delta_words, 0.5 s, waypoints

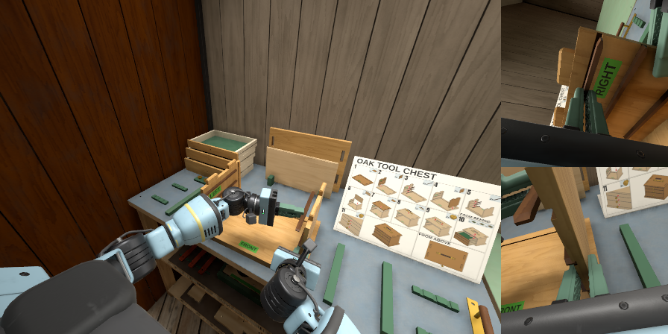R 152 497 382, 42 43 80, 88 3 -48, 12. L 148 410 449, 97 3 -23, -2 100 1, 5. Base. Head 31 29. Camera 600, 0 49 87, 100 0 0

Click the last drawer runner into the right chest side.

R right 0 tipaway 0 close 12 L right 9 up 1 near 9 tipaway 1 close 5 E499500
